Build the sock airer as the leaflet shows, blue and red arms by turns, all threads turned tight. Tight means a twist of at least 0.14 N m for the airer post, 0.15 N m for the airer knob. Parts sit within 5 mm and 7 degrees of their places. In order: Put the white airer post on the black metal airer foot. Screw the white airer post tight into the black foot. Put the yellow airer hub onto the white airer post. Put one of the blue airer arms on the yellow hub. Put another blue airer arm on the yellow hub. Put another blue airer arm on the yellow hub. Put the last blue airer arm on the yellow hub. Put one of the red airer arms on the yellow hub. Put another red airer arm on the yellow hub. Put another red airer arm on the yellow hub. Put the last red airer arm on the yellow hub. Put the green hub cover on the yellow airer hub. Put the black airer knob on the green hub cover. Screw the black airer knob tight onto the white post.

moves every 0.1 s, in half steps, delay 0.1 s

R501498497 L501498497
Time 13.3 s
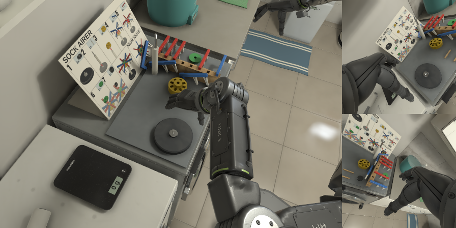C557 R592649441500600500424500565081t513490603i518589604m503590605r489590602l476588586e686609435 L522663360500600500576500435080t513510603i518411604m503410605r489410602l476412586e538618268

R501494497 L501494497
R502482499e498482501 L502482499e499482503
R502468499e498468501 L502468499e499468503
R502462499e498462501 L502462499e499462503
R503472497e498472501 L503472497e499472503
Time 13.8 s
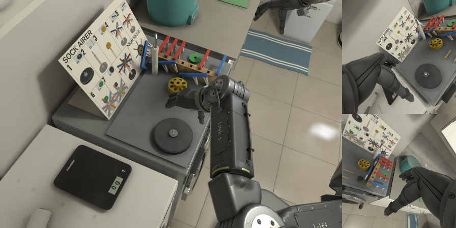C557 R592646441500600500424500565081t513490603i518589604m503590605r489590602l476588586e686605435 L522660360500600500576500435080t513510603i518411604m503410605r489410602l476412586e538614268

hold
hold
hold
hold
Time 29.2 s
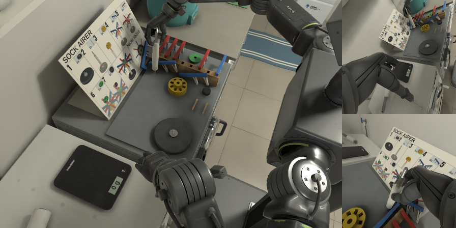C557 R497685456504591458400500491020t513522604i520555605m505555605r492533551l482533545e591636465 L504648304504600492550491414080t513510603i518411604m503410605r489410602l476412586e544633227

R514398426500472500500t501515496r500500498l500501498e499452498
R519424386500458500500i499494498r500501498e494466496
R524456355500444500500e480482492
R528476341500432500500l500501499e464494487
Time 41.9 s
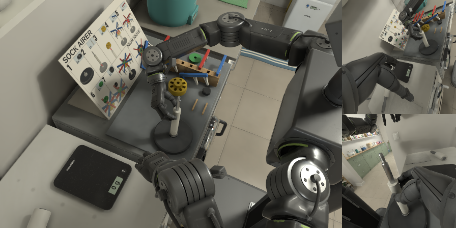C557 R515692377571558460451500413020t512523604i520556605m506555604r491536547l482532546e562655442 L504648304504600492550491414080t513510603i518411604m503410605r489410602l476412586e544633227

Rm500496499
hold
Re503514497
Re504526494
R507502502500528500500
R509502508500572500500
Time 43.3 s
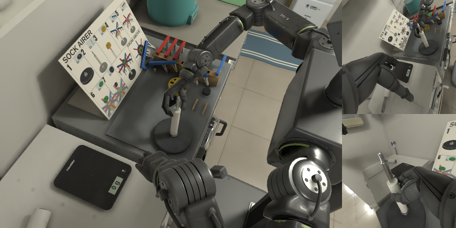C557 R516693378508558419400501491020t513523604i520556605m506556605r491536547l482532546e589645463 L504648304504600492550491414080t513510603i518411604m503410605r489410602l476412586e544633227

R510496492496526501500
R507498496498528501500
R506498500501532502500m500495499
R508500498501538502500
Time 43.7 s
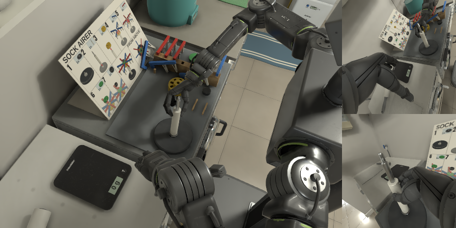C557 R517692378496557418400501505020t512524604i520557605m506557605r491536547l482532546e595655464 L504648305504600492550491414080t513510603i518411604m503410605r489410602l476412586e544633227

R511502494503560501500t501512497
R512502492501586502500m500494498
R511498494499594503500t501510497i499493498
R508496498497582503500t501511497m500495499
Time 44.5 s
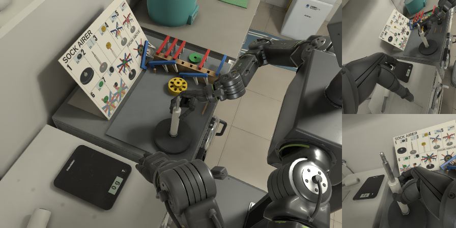C557 R517692377444558440427500568021t511525604i520557605m506558606r491536547l482532546e601688447 L504648304504600492550492414080t513510603i518411604m503410605r489410602l476412586e544633227

R502492487499536504500e534618352
R504496492501536502500e574640288
R504502501499528498500t504512497e571610312
R506506504501518497500t507511497
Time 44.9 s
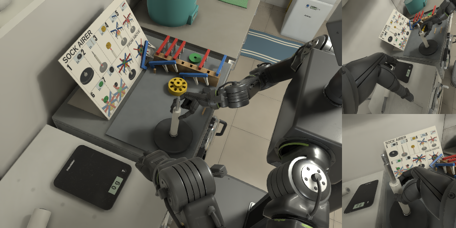C557 R517691376434556451441500581020t508525603i520558605m506559606r491536547l482532546e609706422 L504648305504600492550491414080t513510603i518411604m503410605r489410602l476412586e544633227

hold
hold
hold
Rt504510497i499494498e504504488
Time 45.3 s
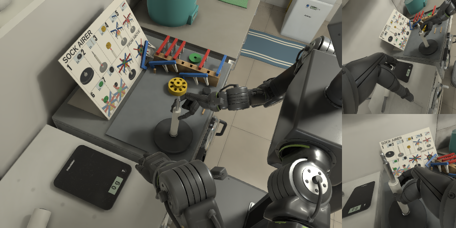C557 R517692377432557454444500583021t511525604i521557605m506558606r491536547l482532546e611709416 L504648304504600492550492414080t513510603i518411604m503410605r489410602l476412586e543633227

R503502501500498500500t501505499i499497500m500499500e508506485
Rt499500500i500501500m500501500e510506480
R501500504500492500500t499500500i500501500m500502500
R497488505500464500500t499499500i500502500m500502500
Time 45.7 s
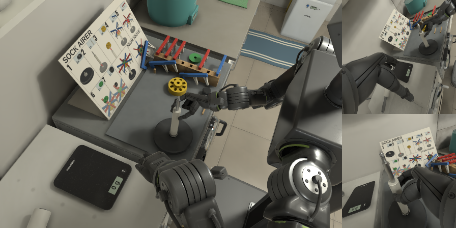C557 R517692377433557453442500582023t510523604i521559605m507560606r491536547l482532546e613709414 L504648304504600492550492414080t513510603i518411604m503410605r489410602l476412586e543633227

R494474508500430500500t500498500i500502500m500503500e485446629
R493462511500404500500t500497500i500504500m500504500e473410675
R493456511501392497500t500497500i500502500
R491450511510386491500t500497500m500501500r500500501l500500501
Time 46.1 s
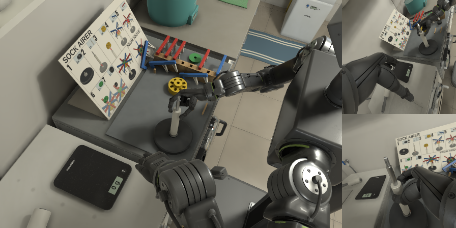C557 R516689376460559429413500549030t510520604i521562605m507564606r491536547l482532546e609699436 L504648304504600492550492414080t513510603i518411604m503410605r489410602l476412586e543633227

R490444508523384486500t501497500m499499499r500499504
R487440504541380484500t502498500r500499503l500500501e367360577
R489438497556374486500t502498501i499500500r500499505l501500501e345350540
R492436490567372493500r500500503l501500501e337328516
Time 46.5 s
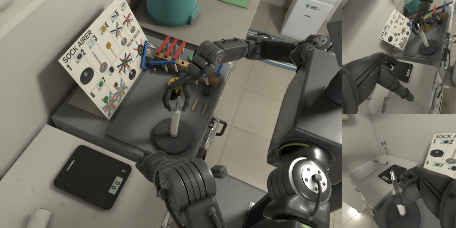C557 R516682377513574434401505486032t512517604i520562605m506563605r492535551l482532547e589676451 L504648304504600492550491414080t513510603i518411604m503410605r489410602l476412586e544633227

R496440487572372502500r500501503l501500501e346304498
R500450487573376512500r500500502l500500501e366296477
R504462486575380522500e395300463
R508474487570384534500e426310453
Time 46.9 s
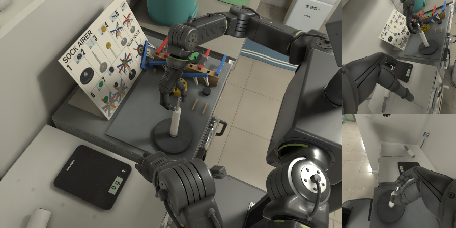C557 R516674376538592488432519429033t512517605i520562605m506563605r492535554l482532548e567645449 L503648304504600492550491414080t513510603i518411604m503410605r489410602l476412586e544633227

R511486490562386541500r500499501l500501501e452328450
R511492496544388538500e472358452
R510496499526388527500e485394461
R509498501511390515500l500501501e488426464
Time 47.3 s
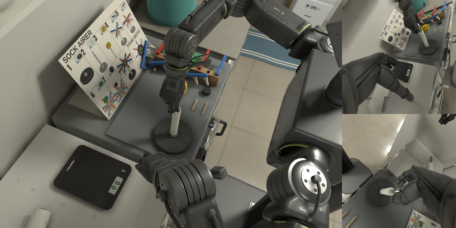C557 R516673376510594532481533407033t512517605i520562605m506563605r492534555l482532549e561621442 L504648304504600492550492414080t513510603i518411604m503410605r489410602l476412586e544633227

R509498501504390507500e491440465
R509498501501390502500e489444459
R509498501500390500500e489442455
R508498504500390500500e488456458
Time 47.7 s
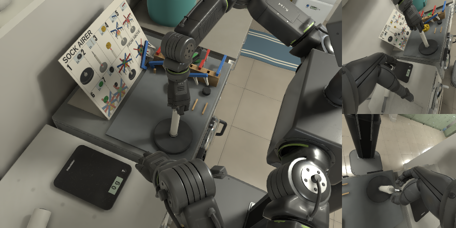C557 R517673376486594532537535414033t512517605i520562605m506563605r492534555l482533550e559611436 L504648304504600492550491414080t513510603i518411604m503410605r489410602l476412586e544633227

R508498504500390500500e487466460
R508500506500388500500e489468459
R506498506500394500500e491460454
R504498505500424500500e494466464
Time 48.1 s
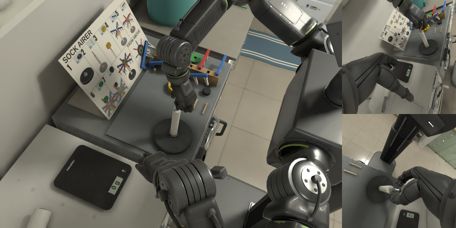C557 R517673376470594518581535452033t512517605i520562605m506563605r492534555l482533550e558605429 L504648304504600492550491414080t513510603i518411604m503410605r489410602l476412586e544633227

R504498501500458500500
hold
hold
hold
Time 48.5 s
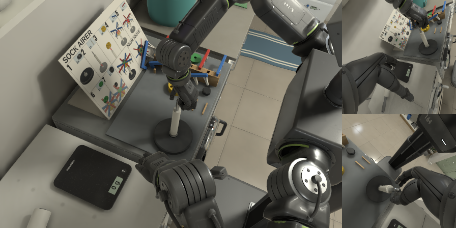C557 R517673376468594512588534467033t512517605i520562605m506563605r492534555l482533550e558602427 L504648304504600492550492414080t513510603i518411604m503410605r489410602l476412586e544633227

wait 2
Rt501504500i500497500m500498500
Rt501506500i500495500m500495500
Rt500506500i500495500
Rt500506500i500495500m500495500
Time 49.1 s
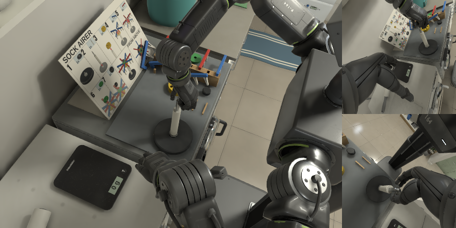C557 R517673376468594512588534467025t513521605i520558605m506559605r492534555l482533550e558602427 L504648304504600492550492414080t513510603i518411604m503410605r489410602l476412586e544633227

Rt500505500i500495500m500495500
Rt500505500i500495500m500495500
Rt500505500i500495500m500495500
Rt500502500i500495500m500495500
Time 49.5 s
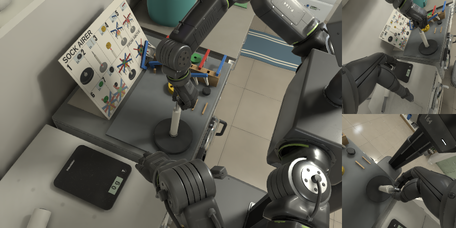C557 R517673376468594512588534467014t513526605i520552605m506553605r492534555l482533550e558602427 L504648304504600492550492414080t513510603i518411604m503410605r489410602l476412586e544633227

Rt500500499i500495500m500495500
Ri500494500m500495500
Ri500500499m500495500
Ri500501499m500495500
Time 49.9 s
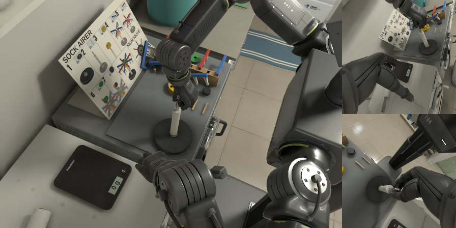C557 R517673376468594512588534467009t513526605i520548606m506547605r492534555l482533550e558602427 L504648304504600492550492414080t513510603i518411604m503410605r489410602l476412586e544633227

Rt500502499i500497499m500500499
Rt500507498i499494499m499498498l501500499
R501500502500508500500t500508498i499494499m499497498r500500497l501500498
R502500499500548500500t500506499m500498499e506492500
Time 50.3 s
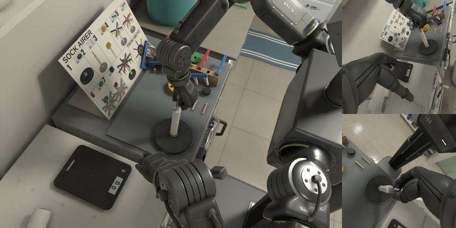C557 R517673376468594512588534467007t512527604i520547606m505546605r492534555l482533549e558602427 L504648304504600492550492414080t513510603i518411604m503410605r489410602l476412586e544633227

R501500497500594500500t501506499l500500498
R499500498500630500500t501507498i499495498m500498499r500500498l500500498e518496523
R497500499498646501500t502509498i499495498m500497499r500500498e521498531
R496500499498652501500t504510497r500500498l500500498
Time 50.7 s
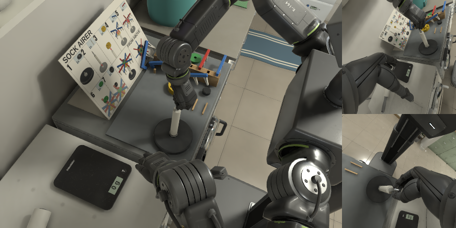C557 R517673376478594527561535429006t510527604i520545605m505546605r492534552l482533547e560601429 L504648304504600492550492414080t513510603i518411604m503410605r489410602l476412586e543633227

R496500501498654501500t505511497i498495498m500495498r500500498
R497498503498654501500t505512497i498494498r500500498l500501498e531456498
R497500505498654501500r500501498e529452493
R499500504499654503500l500501498e525456487
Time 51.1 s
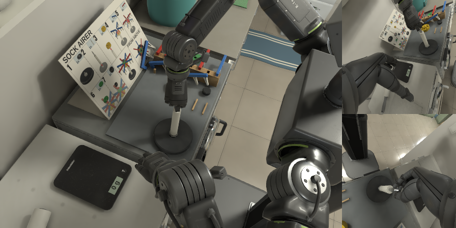C557 R516673376505594535486535407006t511528604i520546605m505546605r492534549l482534545e565594430 L503648304504600492550492414080t513510603i518411604m503410605r489410602l476412586e544633227

R500500506501654502500i498493497m499495498r500501499e520466489
R502500508500654500500e513478489
R502500508498654501500e504492494
R504500507499654503500t506511496i498492497m500494497r500501499e497500497
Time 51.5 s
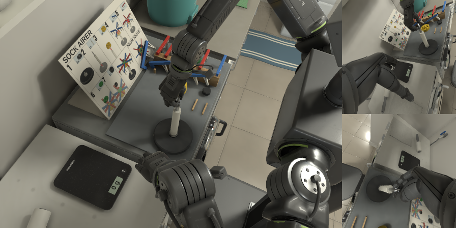C557 R516673376530594519421535450006t511528604i520546605m505547605r492535548l482535543e568590429 L504648304504600492550491414080t513510603i518411604m503410605r489410602l476412586e544633227

R504500507501654502500e487514500
R506500506501654502500e480518496
R508500506501654502500
R508500504501654502500
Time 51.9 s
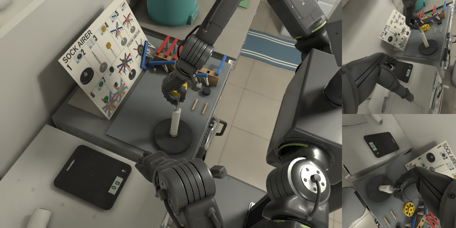C557 R516673377533594489411535528005t511529604i520547606m505546605r492536547l482535543e566591428 L504648304504600492550491414080t513510603i518411604m503410605r489410602l476412586e544633227

R509500503503652501500e483478442
R511500503502652499500e484478438
R511500501502654499500e486476433
R511500501500654500500t506509497i498490496m500495498l500501500e487480435
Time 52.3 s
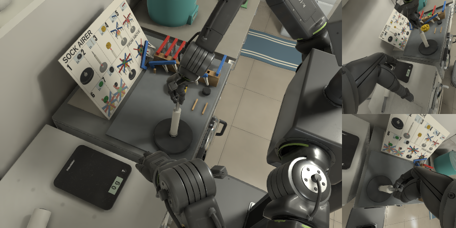C557 R516673377514594468463535586005t511529604i520547606m505546605r492536547l482535543e564588419 L504648304504600492550491414080t513510603i518411604m503410605r489410602l476412586e544633227

R510500499500654500500e487486441
R511500496500654500500e490484438
R511500494501646497500e502464398
R507498496502606499500t506510497i496490496m500498500r499501500e510462402
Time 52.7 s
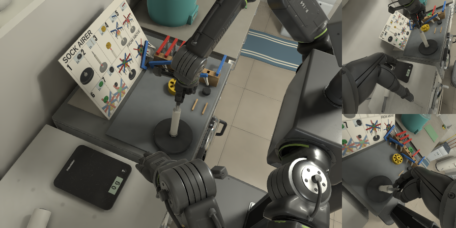C557 R517673377485594469541535584004t512529604i521546605m505544604r492536547l481535543e563584408 L504648304504600492550492414080t513510603i518411604m503410605r489410602l476412586e544633227

R504498499500560500500e510474429
hold
hold
Rt506509498i498491497m500501500
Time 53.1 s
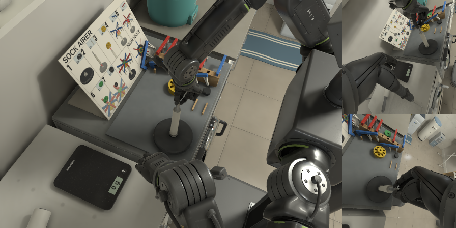C557 R517673377475594477569534564004t512528604i520547606m505543605r491536547l481536543e565580400 L504648304504600492550492414080t513510603i518411604m503410605r489410602l476412586e543633227

Rt505507498i498492497m501502500
R502500499500498500500t503504499i499496499m500501500
R503500501500496500500t499500500i500499500m500499500
R503500501500470500500t500499500i500501500m500501500e492512532
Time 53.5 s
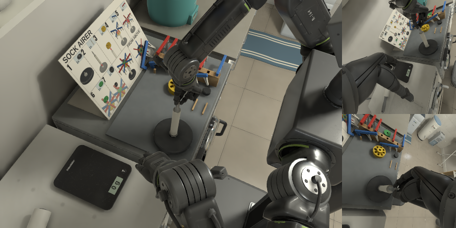C557 R517673377475594477568534564006t512528604i520548606m505544605r491536547l481536543e565580399 L504648304504600492550492414080t513510603i518411604m503410605r489410602l476412586e543633227

R501500504500426500500t500498500e485532576
R497500505500384500500t501498499i499502499m500503500e486538593
R493500504500360500500t500497499i499502499m500503500
R492498502501350502500t500494500i500509499m500511500r500498502l501498502
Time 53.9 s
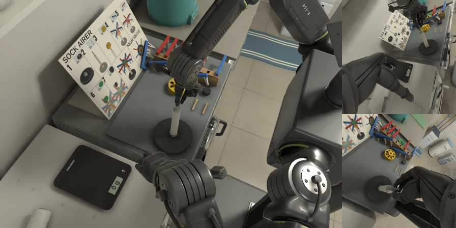C557 R517673377491594467528534590010t512525603i520550605m505546605r491536547l481536543e563585411 L504648304504600492550492414080t513510603i518411604m503410605r489410602l476412586e544633227

R493498498501348502500i500508500m500510501r500499503l500499502
R495498497501348502500t501498501i500505500r500499505l500499503
R497498497500350500500r500499503
R497500499500350500500i500499500r500500502l501498503
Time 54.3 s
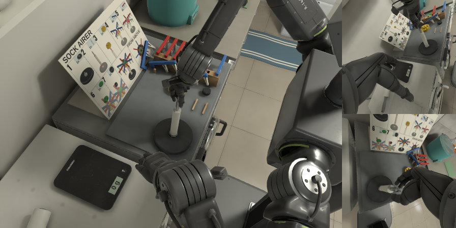C557 R516673376519594472450534579023t513521604i520557605m505556605r491535552l481534546e564588421 L504648304504600493550492414080t513510603i518411604m503410605r489410602l476412586e544633227

R499498496498350501500t500501500r500500502l501498503e511538566
R499500496498348501500l501499503
R502498493500348500500r500500502
R504500492500348500500e501556554
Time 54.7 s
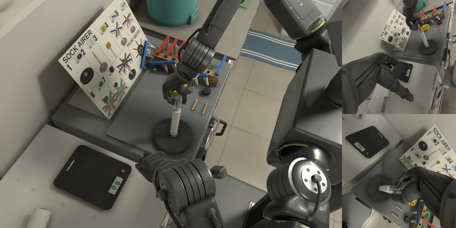C557 R516673376535594495407535514022t513522604i520556605m505556605r491534554l482532549e566595432 L504648304504600492550492414080t513510603i518411604m503410605r489410602l476412586e544633227

R504500492498348501500
R504500494498348501500r500499501
R505500496498348501500e487570532
R508500498498348501500
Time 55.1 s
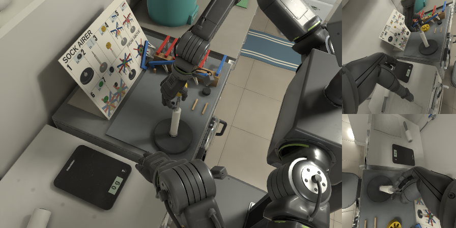C557 R516673376526594523429535439022t513522604i520556605m505556605r491534555l482532550e564606439 L504648304504600492550492414080t513510603i518411604m503410605r489410602l476412586e544633227

R510500499500348500500e478554505
R510500499500348500500e475548495
R511498501500346500500e476516478
R511498501500346500500e477484463
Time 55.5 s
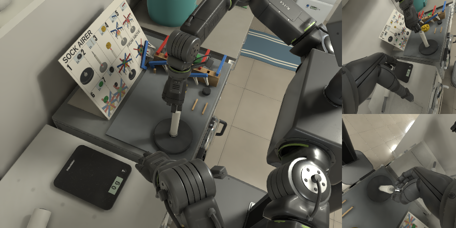C557 R517673376500594535500535406022t513522604i520556605m505556605r491534556l482532550e561614439 L504648304504600492550492414080t513510603i518411604m503410605r489410602l476412586e544633227

R511498503499346498500e479458450
R509498503499348498500e482450445
R508500506499348498500e484448440
R506500506500374500500e489454449
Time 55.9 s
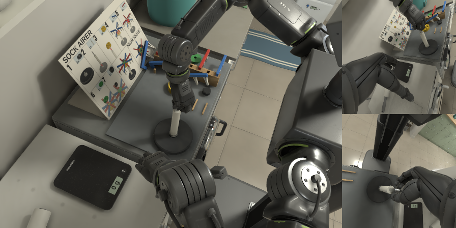C557 R517673376474594523571534439022t513522604i520556605m505556605r491534556l482532550e558607431 L504648304504600492550492414080t513510603i518411604m503410605r489410602l476412586e544633227

R506498504500418500500e493470465
hold
hold
R503500501
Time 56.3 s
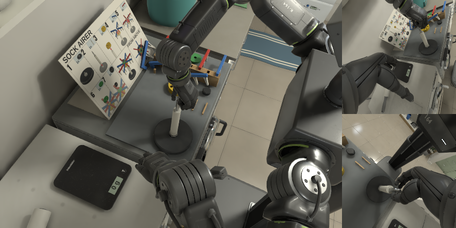C557 R517673376468594512588534468022t513522604i520556605m505556605r491534556l482532550e558603427 L504648304504600492550492414080t513510603i518411604m503410605r489410602l476412586e544633227

hold
Rt500503500i500497500m501497500
Rt500505500i500495500m501495500
Ri500495500m500494500
Rt500504500i500495500m500494500
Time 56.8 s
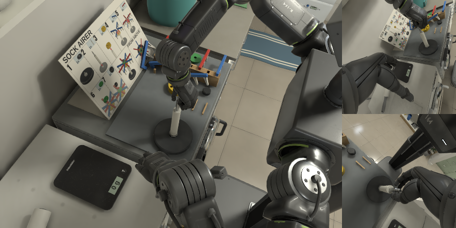C557 R517673376468594512588534468015t513525604i520553605m506553606r491534556l482532550e558603427 L504648304504600492550492414080t513510603i518411604m503410605r489410602l476412586e544633227

Rt500504500i500495500m500494500
Rt500499500i500495500m500494500
Rt500499500i500495500m500499500
Rt500503499i500499499m500498498
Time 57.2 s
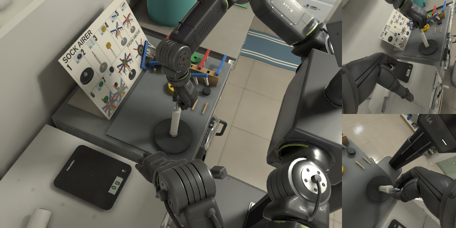C557 R517673376468594512588534468009t513525605i520548606m506547606r491534556l482532550e558603427 L504648304504600492550492414080t513510603i518411604m503410605r489410602l476412586e544633227

Rt501509498i499498499m500496498r500500499
Rt501512497i499497499m499495498r500500497l500500498
R503498501500508500500i499496499l501500498
R502500499500548500500t500509497i499496498l501500498e507492502
R501500497500594500500r500500498l501500498
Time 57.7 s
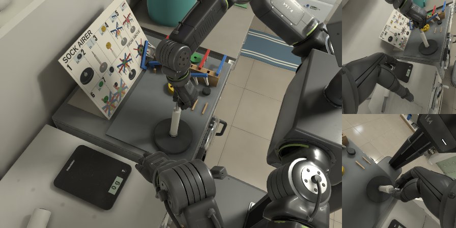C557 R517673376468594513587534466007t513528604i520547606m505547606r491534553l483532548e558602427 L504648304504600492550492414080t513510603i518411604m503410605r489410602l476412586e544633227

R499500496500630500500r500500498e519490519
R497498497498646501500t502510497m500495497r500500498l500500498e521496531
R495498497499652503500t503512497i499496499m500494497r500500498l500500498
R496498499499654503500t504512497i499495499r500500498
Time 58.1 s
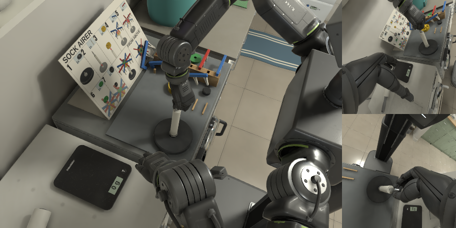C557 R516673376484594531545535418006t510528604i520547605m505547606r492533551l483532546e561601430 L504648304504600492550492414080t513510603i518411604m503410605r489410602l476412586e544633227

R496498501499654503500i499494498m500493497r500501498l500501499
R497498503498654501500r500501498l500501499e530450490
R497498505498654501500e527456487
R499498504498654501500e521470493
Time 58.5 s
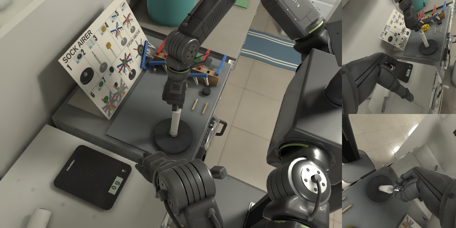C557 R516673376513594533467535412006t510528604i520546605m505547606r492534549l482533544e566593430 L504648304504600492550492414080t513510603i518411604m503410605r489410602l476412586e544633227

R500498506499654503500t505512496r500501499l500501499e515480493
R502500506499654503500e506488494
R504500507501654502500e497502497
R504500507501654502500e487514500
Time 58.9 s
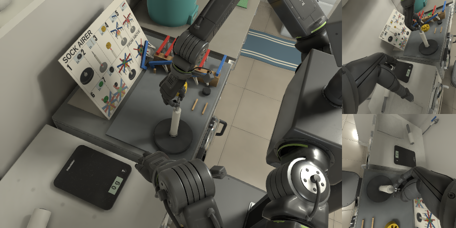C557 R516673377533594511412535469006t511529604i520547605m505547606r492535548l482534543e568590429 L503648304504600492550491414080t513510603i518411604m503410605r489410602l476412586e544633227

R506500506501654502500e479524501
R506498506501652502500t506511497r500501499l500501500
R508500506500652500500
R509500503500654500500e480480446
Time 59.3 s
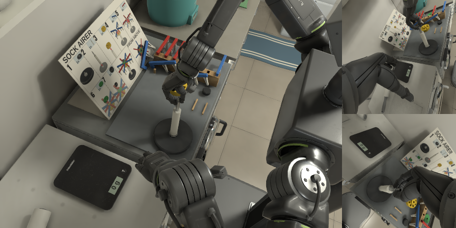C557 R516673377530594482419535546006t511529604i520547605m505547606r492536547l482535543e565592427 L504648304504600492550491414080t513510603i518411604m503410605r489410602l476412586e544633227

R509500503502654499500e483476436
R509498501502654499500i498492497e486472431
R510498499502654499500e487480435
R510498499500654500500e486486444
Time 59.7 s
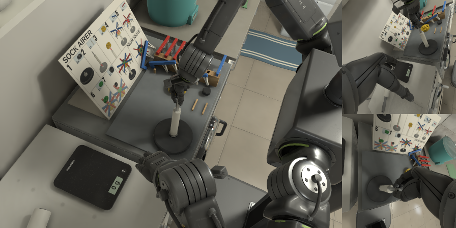C557 R517673377507594466482535592005t512529604i521547605m505546605r492536547l482535543e563588417 L504648304504600492550492414080t513510603i518411604m503410605r489410602l476412586e544633227

R511500496502654499500e491482435
R511500496501644497500e506456391
R508498498502606499500e513456393
R504498499501560502500t505511496m500499499e511470425
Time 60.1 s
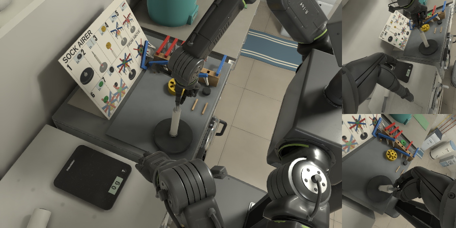C557 R517674377480594473557534575003t512529604i521547605m505543604r492536547l482535543e564582403 L503648304504600492550491414080t513510603i518411604m503410605r489410602l476412586e544633227

hold
Rt505510497
Rt505507498i497494498m500500501
Ri497493498
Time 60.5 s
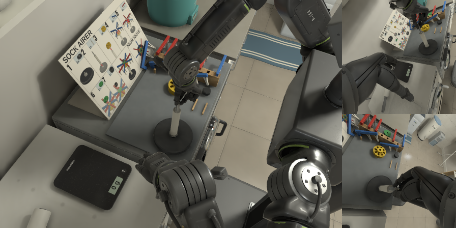C557 R517673377475594477569534564004t512529604i521548605m505544604r492536547l482535543e565580399 L504648304504600492550492414080t513510603i518411604m503410605r489410602l476412586e543633227

R503498501500498500500t502504499i499496499m500501500
R503500501500496500500t500501500i501499500m500500499
R501500502499470498500t500499500i501500500m500501500e493514530
R501500504499426498500t500499500i500502500m500502500e487532576
